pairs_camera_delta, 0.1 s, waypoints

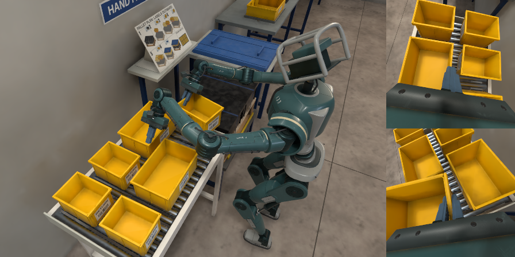R -49 -133 1386, -43 88 18, -76 -46 45, 9. L -194 53 1173, -31 92 22, -85 -38 37, 0. Base. Camera 1923, 1 -70 -71

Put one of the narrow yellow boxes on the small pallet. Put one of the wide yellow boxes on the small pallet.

R: position x=-1 y=+1 z=-1 rotation rx=-0.3 ry=+0.2 rz=-0.4 grip=-8 | L: position x=-1 y=+1 z=+0 rotation rx=+0.1 ry=-0.1 rz=-0.1 grip=+1 | base forward=+0 left=+0 turn_left=+0.0
